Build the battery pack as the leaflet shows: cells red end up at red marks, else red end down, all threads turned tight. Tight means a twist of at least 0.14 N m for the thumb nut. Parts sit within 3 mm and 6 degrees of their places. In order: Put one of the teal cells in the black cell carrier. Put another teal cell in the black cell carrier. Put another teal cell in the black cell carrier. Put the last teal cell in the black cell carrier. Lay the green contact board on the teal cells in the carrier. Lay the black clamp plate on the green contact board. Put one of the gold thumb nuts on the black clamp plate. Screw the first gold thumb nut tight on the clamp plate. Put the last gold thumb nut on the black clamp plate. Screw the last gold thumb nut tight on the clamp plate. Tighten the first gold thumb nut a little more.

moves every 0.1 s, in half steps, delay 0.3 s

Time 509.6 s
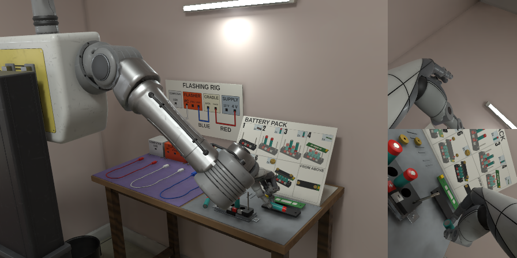C515 R557644532534592481550500586004t516537634i517566635m507547571r489544563e513581436 L394513656592483535539536416104t509510633i525388635m507387635r489387631e297587590

R478428511526492553500t502518494i503482494r500502499
R479442513526492553500t502518494
R479452513525492554500t501518494
R481464514522492551500t501518494
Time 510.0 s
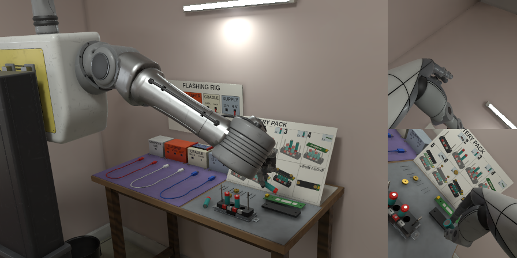C515 R552626535504600498546500589004t516537634i517566635m507548568r489545561e522560428 L394513656592483535539536416104t509510633i525388635m507387635r489387631e297587590

R484474512521494549500t501518494e531436522
R485488511521496549500t501518494e512496516
R482496513522494551500t501518494e495556514
R479514515522492553500t501518494
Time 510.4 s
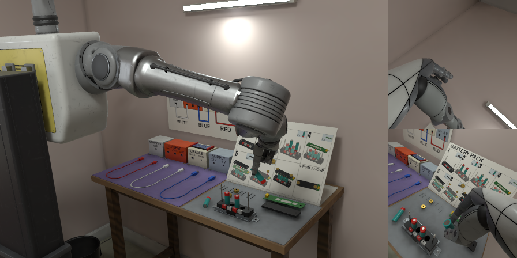C515 R546617539468594514540500592004t516538634i517566636m507548568r489547560e530540428 L394513656592483535539536416104t509510633i525388635m507387635r489387631e297587590

R477534517522492553500t501518494
R480562517518492549500t501518494
R483584515515494541500t502518494
R485588511510496527500t502518494
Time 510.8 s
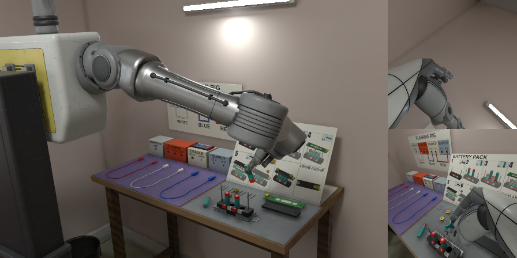C515 R541618542436573524535500594004t516538634i517566636m507548568r489547560e530548431 L394513656592483535539536416104t509510633i525388635m507387635r489387631e297587590

R489576505505498514500t502518494
R494554499t502518494
R496536498498500501500t502518494
R499518498t501516495i502483494m500501500
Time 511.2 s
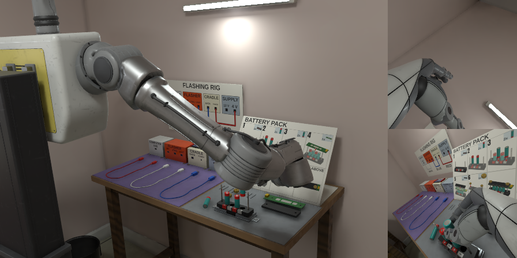C515 R537634545419551528532499595004t516538634i517566636m507548568r489547560e523573442 L394513656592483535539536415104t509510633i525388635m507387635r489387631e297587590

Rt501510497i501489496
Rt501507498i501492498
Rt501508498
Rt501508498
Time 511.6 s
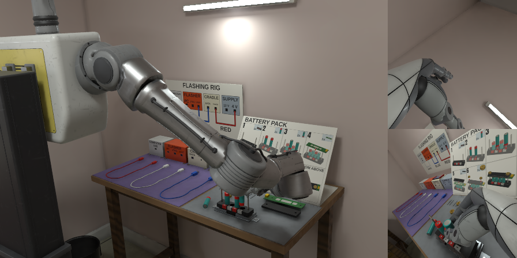C515 R537641545418550528532500595004t516537634i517566635m507549568r489547560e521579447 L394513656592483535539536416104t509510633i525388635m507387635r489387631e297587590

R497502500500500497500i501491497e504496502
R497506500500500493500
R497508500498500491500
R497508500
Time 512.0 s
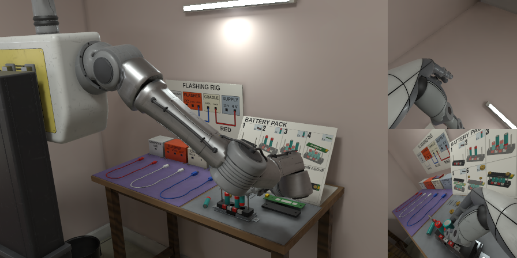C515 R537641545418550527532500595005t516537634i517567636m507549568r489547560e521579447 L394513656592483535539536416104t509510633i525388635m507387635r489387631e297587590

R499508498
R499508498
R499508498
R498510501
